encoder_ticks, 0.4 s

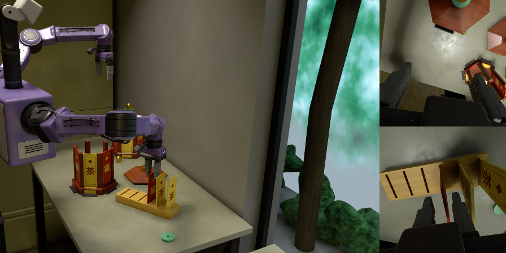R joints 120 67 47 112 -60 -85 44, 460 -323 157, -1 0 -100, 35 -94 0, 29. L joints 140 26 40 65 -5 -113 57, 581 260 437, 0 0 -100, 0 -100 0, 94. Torso joints 803. Base. Camera -452 -1529 885, 64 70 -32, 75 -66 5
3412,2807,2582,3319,1369,1075,2548,29,3641,2341,2502,2787,1994,764,2695,94,803,0,0,2048

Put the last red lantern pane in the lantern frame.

3406,2805,2580,3317,1361,1086,2544,30,3641,2341,2502,2786,1994,764,2695,94,803,0,0,2048
